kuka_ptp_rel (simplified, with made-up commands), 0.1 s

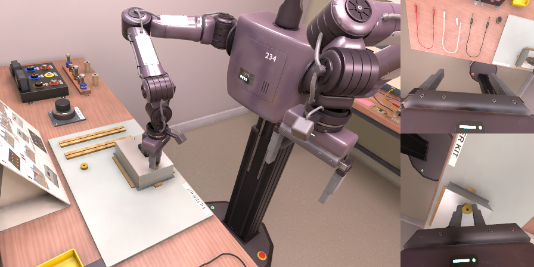R joints 91 34 -109 109 -72 -5 48, 414 -117 94, 0 0 -100, 90 44 0, 24. L joints -11 141 23 102 -81 50 123, 432 341 429, 0 0 -100, 0 -100 0, 110. Torso joints 789. Base. Camera 870 486 789, -59 -55 -59, -74 65 14

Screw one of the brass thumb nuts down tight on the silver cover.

R: PTP_REL {A1 0.59, A2 -0.14, A3 -0.53, A4 0.14, A5 0.30, A6 0.35, A7 13.09}
R: GRIP(1.4)
L: PTP_REL {A1 0.03, A2 0.04, A3 -0.03, A4 -0.06, A5 -0.05, A6 0.06, A7 -0.09}
